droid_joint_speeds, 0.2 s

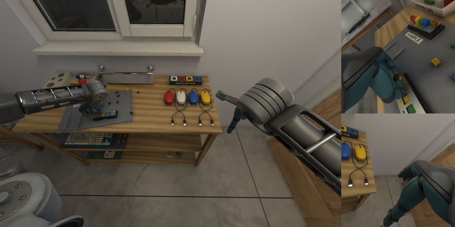R joints 97 15 -84 90 -119 88 -106, 579 39 236, 0 0 -100, 100 0 0, 96, tips 15 -12 123, 21 106 124, 4 106 125, -13 107 122. L joints 68 103 -90 105 64 -95 139, 266 676 27, 0 -1 -100, 68 -74 0, 6, tips 18 -31 106, 18 -60 109, 6 -44 66, -10 -42 59. Torso joints 388. Camera 217 49 625, 46 40 -80, 66 -76 0

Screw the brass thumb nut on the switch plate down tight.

[0.00, 0.00, 0.00, -0.01, 0.00, 0.00, -0.01, 0.00, 0.000, 0.000, 0.000, 0.000, 0.000, 0.000, 0.000, 0.000, 0.000, 0.000, 0.000, 0.000, -0.06, 0.58, -0.17, 0.63, -0.79, 1.17, -1.46, 0.98, 0.000, 0.000, 0.000, 0.000, 0.000, 0.000, 0.000, 0.000, 0.000, 0.000, 0.000, 0.000, 0.001]
